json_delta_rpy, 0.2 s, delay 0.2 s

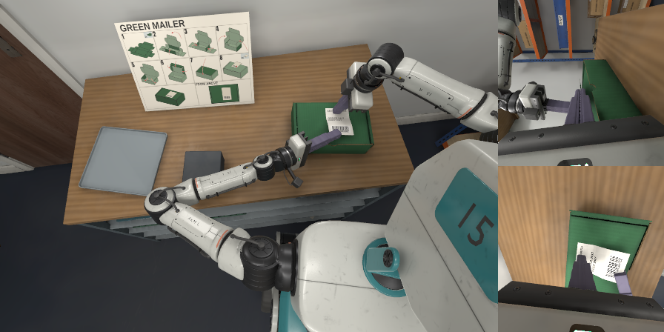R 549 33 89, 13 15 -98, -99 -6 -14, 0. L 453 42 95, 55 -83 -10, -16 2 -99, 0. Base. Camera 46 234 819, 35 9 -93, 11 -99 -5

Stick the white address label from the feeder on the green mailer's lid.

{"right": {"position": {"x": -0.1, "y": 0.4, "z": -0.3}}, "left": {"position": {"x": -3.7, "y": 5.8, "z": 0.8}, "rotation": {"roll": 0.0, "pitch": 0.0, "yaw": -0.2}, "grip": 0.12}}
